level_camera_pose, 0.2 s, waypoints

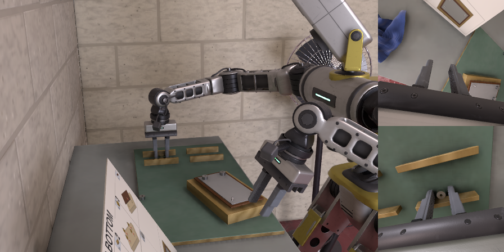R -108 560 1412, 0 100 0, -99 0 -16, 28. L 140 420 775, -42 90 8, -44 -28 86, 33. Base. Camera 585, 0 31 95, 100 2 0
R473640603500600500401500484028 L535605444458590508456472586033 B500500500

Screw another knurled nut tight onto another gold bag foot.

R473640603500600500401500484000
